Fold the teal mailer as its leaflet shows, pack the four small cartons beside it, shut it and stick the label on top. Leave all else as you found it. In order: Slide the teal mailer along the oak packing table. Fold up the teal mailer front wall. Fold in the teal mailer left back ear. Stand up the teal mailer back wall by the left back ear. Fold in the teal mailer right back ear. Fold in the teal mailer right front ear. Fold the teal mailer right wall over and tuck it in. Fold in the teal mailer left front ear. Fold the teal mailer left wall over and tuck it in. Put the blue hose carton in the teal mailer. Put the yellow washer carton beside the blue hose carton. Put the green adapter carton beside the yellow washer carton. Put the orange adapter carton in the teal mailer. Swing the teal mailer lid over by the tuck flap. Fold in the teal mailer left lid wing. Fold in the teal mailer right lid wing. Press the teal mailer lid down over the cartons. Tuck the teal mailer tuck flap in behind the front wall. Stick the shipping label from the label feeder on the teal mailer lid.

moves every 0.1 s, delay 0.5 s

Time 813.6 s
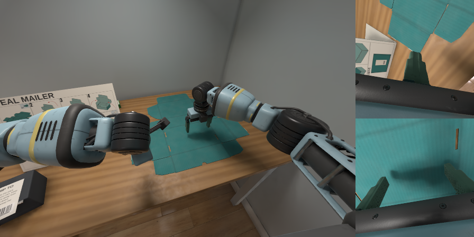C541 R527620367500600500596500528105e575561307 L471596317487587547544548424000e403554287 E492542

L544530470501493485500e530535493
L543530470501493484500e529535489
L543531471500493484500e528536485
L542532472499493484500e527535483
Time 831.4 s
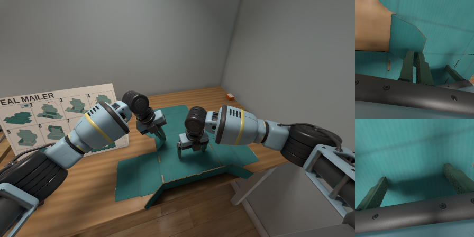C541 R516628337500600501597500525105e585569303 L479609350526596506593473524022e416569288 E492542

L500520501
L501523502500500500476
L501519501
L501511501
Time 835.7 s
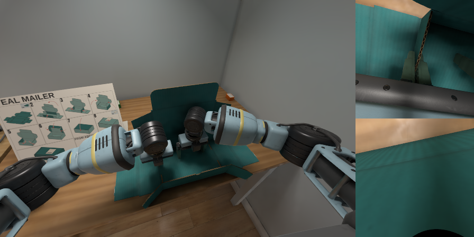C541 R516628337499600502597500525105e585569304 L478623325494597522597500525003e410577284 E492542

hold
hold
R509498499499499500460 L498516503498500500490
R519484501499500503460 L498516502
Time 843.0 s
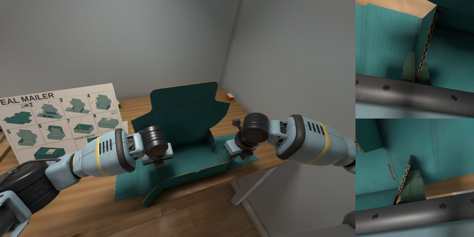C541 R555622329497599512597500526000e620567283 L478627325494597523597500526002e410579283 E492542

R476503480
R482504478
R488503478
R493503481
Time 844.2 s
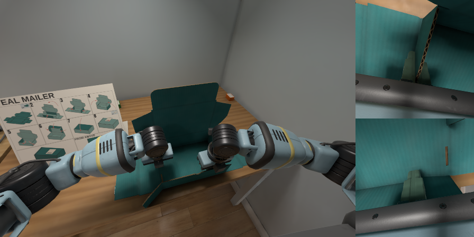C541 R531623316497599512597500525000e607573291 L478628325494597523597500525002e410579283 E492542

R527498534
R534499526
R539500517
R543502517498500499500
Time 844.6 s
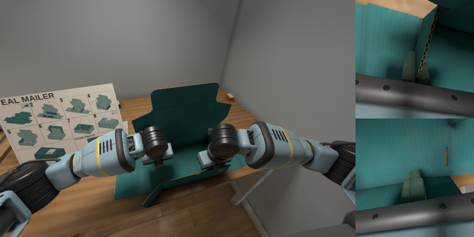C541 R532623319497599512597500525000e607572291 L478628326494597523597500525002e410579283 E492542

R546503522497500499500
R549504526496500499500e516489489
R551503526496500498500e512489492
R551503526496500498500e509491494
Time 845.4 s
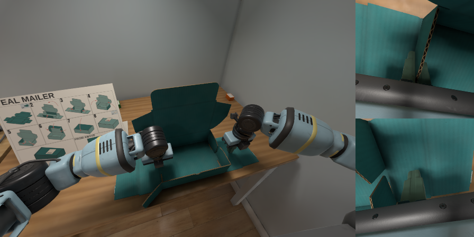C541 R565623339498600507597500526000e622564282 L478627325494597523597500525002e410579283 E492542

R507519505
R501514502
hold
hold
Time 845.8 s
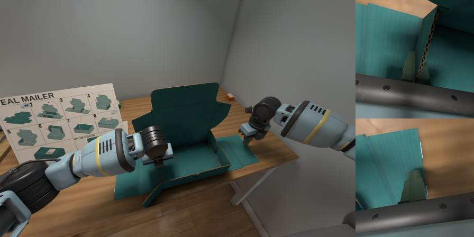C541 R584624347499600502597500526000e623563281 L478627325494597523597500525002e410579283 E492542

R496504502
R493500503
hold
hold
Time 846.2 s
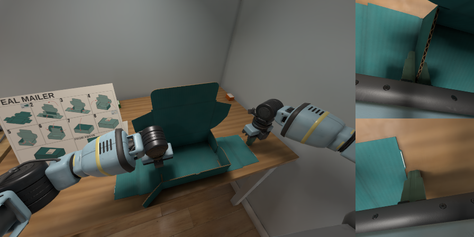C541 R589629349500600500597500526000e622565282 L478627326494597523597500525002e411579283 E492542

R499500502
hold
hold
hold
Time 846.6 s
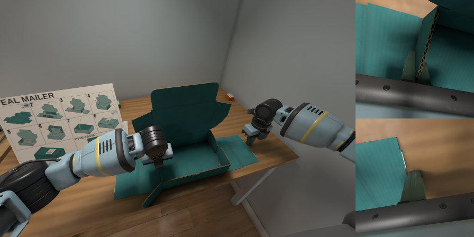C541 R587628349500600500597500526000e621565282 L478627325494597523597500525002e410579283 E492542

R498501501
R497501501
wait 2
R498498501499500503500
R498494501498500507500
R497491501497499511500
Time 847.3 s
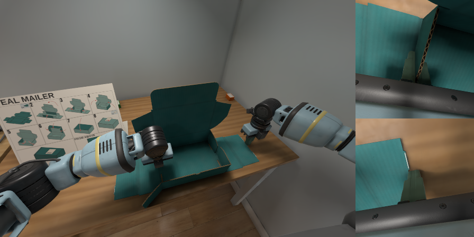C541 R587628349500600500597500525000e621565282 L478627325494597523597500525002e410579283 E492542

R495490501496499514500
R493488500495500516500
R491487499494500517500
R487487498494500518500
R483487497494500519500
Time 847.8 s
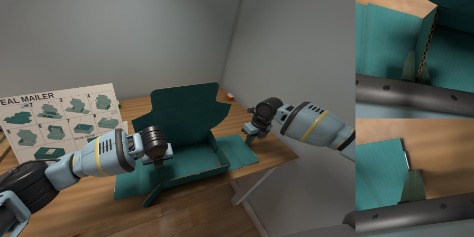C541 R587627349496600499597504525000e622564281 L478627325494597523597500525002e410579283 E492542

R480487496495500518500e500500500
R477488495495499515500
R477489494497499509500
R476490494498499504512
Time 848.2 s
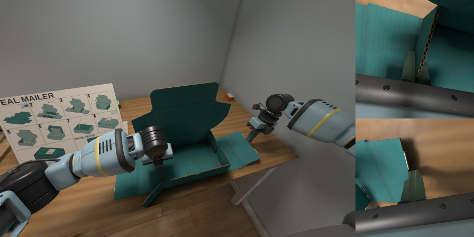C541 R585620349471595493592530525000e623564280 L478627325494597523597500525002e410579283 E492542

R474489493499500501500
R472487492499500500531
R475487493
R477490494500499500532
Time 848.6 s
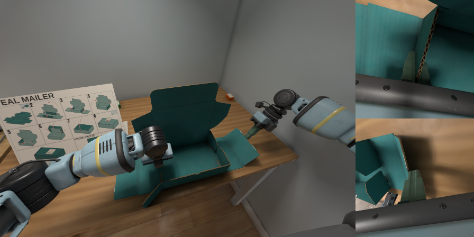C541 R580614348452587488584550522000e623564280 L478628326494597523597500525002e410579283 E492542

R478494495
R477498495499500501519
R475501495
R472504494499500502494
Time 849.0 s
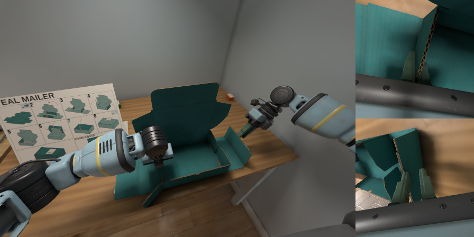C541 R568607344449585487582552522033e623563281 L478628326494597523597500525002e410579283 E492542

R469505492e494503505
R468505492500500501497
R469504492500500500500
R471505493500500497500
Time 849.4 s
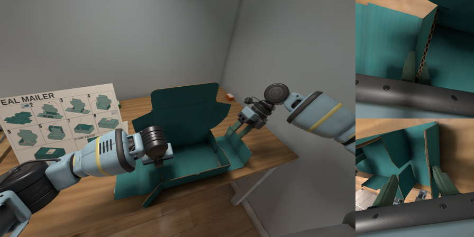C541 R560604342449585487582552522069e622563282 L478628326494597523597500525002e410579283 E492542

R479509495503499489500
R487514498506499481503
R494518501507500477500
R499522502506501478487
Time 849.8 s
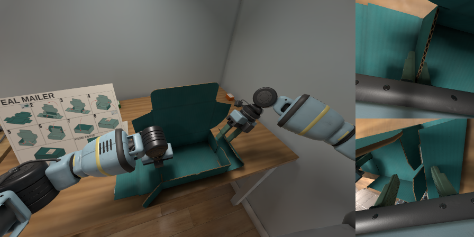C541 R545606338448584487582554522060e618566285 L478628326494597523597500525002e410579283 E492542

R503525503505500481500
R506526504506500484475
R506522507512501489500e498501502
R504516511519501495494
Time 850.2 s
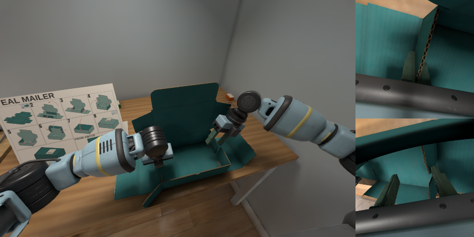C541 R537610336466594492590535525063e611565291 L478628326494597523597500525002e410579283 E492542

R502508513521500501500
R500505511519500504468
R503502509513500504500
R505499507507500503500
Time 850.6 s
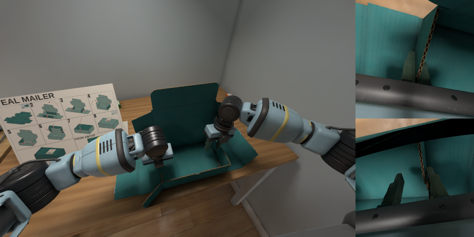C541 R538619337491600499596509526038e606566294 L478628326494597523597500525002e410579283 E492542

R504497505503499502500
R500496503
R499496503
R498496503
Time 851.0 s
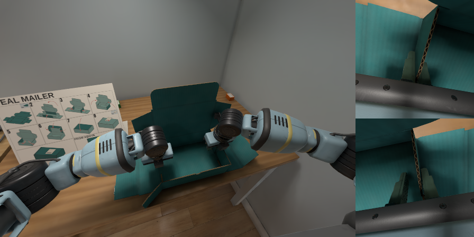C541 R540623341493595529597499525011e612567290 L478627325494597523597500525002e410579283 E492542

hold
hold
hold
R498505501501500502500
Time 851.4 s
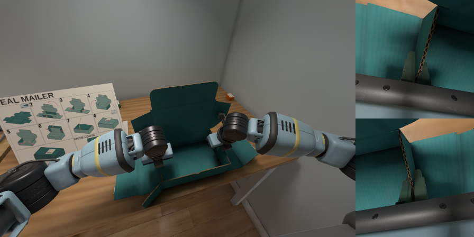C541 R543622342493594533597499525002e614567288 L478627325495597523597499525002e410579282 E492542

R497510500501500502530
R497506500
R497499500
R500495501501500500500
R501492501
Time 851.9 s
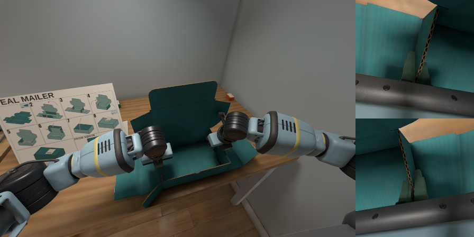C541 R543622342493594533597498525002e614567288 L478627325495597523597499526002e410579282 E492542

R500476502
R500458503499500501468e503480504
R504452502496499503500e507476501
R511457503493499507500e512479495
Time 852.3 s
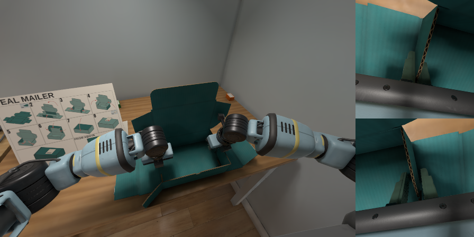C541 R542623342492594533597500525031e614568288 L478627325494597523597500525002e411579283 E492542

R526476506489498511500
R542495509485497514500
R552506510483497517500
R554510511483497518500
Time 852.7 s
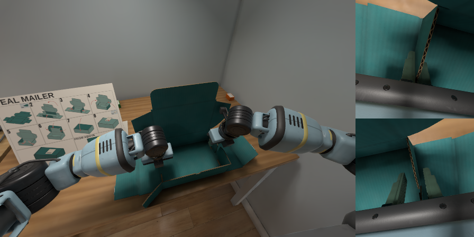C541 R542610342490594533597501525024e615560289 L478627325494597523597500525002e411579283 E492542

R554511511484496518500
R550511510484496517500
R537515507487497514500
R520521504490498511500
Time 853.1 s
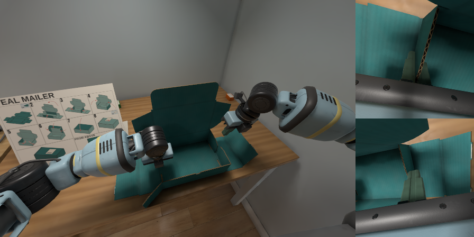C541 R555601344472595515594523527000e625557280 L478627325494597523597500525002e410579283 E492542

R502528499494498506500
R488530497497499502500e494510503
R482525496
R482519497
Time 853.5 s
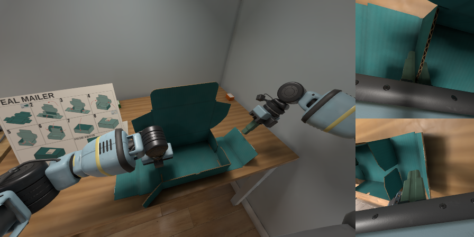C541 R578605347447585492582553523000e626560278 L478627325494597523597500525002e410579283 E492542

R484518497
R485518497
R482521496
R487515499
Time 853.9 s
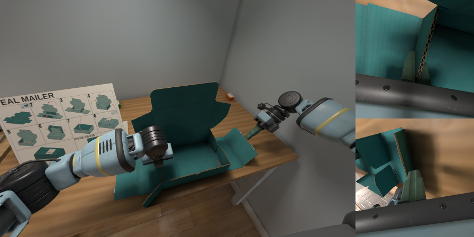C541 R578616346440579485576562520000e623565280 L478627325494597523597500525002e410579283 E492542

R492509499
hold
hold
hold
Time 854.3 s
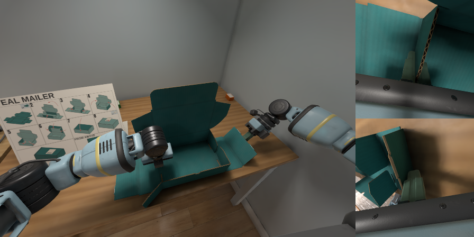C541 R571623344441579485577561520000e622568280 L478627326494597523597500525002e410579283 E492542

R497501500
R495499500
R495494500
R495489500500500499511
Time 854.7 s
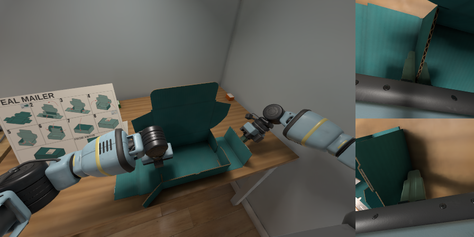C541 R568626344441579485577561520000e621569280 L478628326494597523597500525002e410579283 E492542

R493484499501500498500
R490480498501499498530
R488480498500499498500
R488483498500500498526
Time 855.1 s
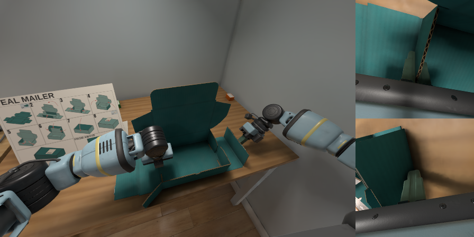C541 R567625343441579485577561520000e621569280 L478627325494597523597500525002e410579283 E492542

R486486497500500498500e501492503
R483488496500499498515
R480489495500499497500
R477491494501499496504
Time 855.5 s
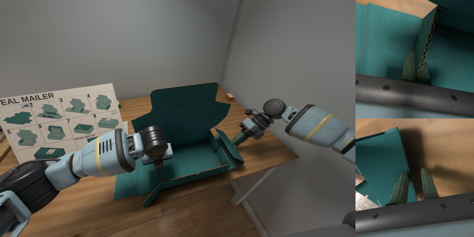C541 R564617343444581486579558521032e623566280 L478628326494597523597500525002e410579283 E492542

R475491494
R474492494500500499500
R474494495
R476497495500500500494
